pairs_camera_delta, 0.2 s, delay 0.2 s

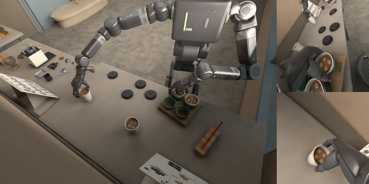R -383 -1 1018, 9 62 78, -52 69 -49, 79, tips 15 0 126, 23 94 126, 6 95 126, -10 40 63, -21 39 57. L 263 2 945, 9 62 78, 100 -3 -9, 87, tips 16 3 125, 24 -100 125, 6 -99 125, -10 -42 57, -22 -40 52. Base. Camera 847, -9 -62 -78

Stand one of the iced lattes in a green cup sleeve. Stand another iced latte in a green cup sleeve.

R: position x=+0 y=+0 z=+0 grip=-20 thumb thumb_x=+0 thumb_y=+9 thumb_z=+0 index index_x=+0 index_y=-6 index_z=+0 middle middle_x=+0 middle_y=-5 middle_z=+0 ring ring_x=+0 ring_y=+0 ring_z=-5 little little_x=+0 little_y=+0 little_z=-4 | L: position x=+0 y=+0 z=+0 grip=+4 thumb thumb_x=-1 thumb_y=+3 thumb_z=+0 index index_x=+0 index_y=-1 index_z=+0 middle middle_x=+0 middle_y=-2 middle_z=+0 ring ring_x=+0 ring_y=+1 ring_z=+8 little little_x=+1 little_y=+1 little_z=+5 | base forward=+0 left=+0 turn_left=+0.0
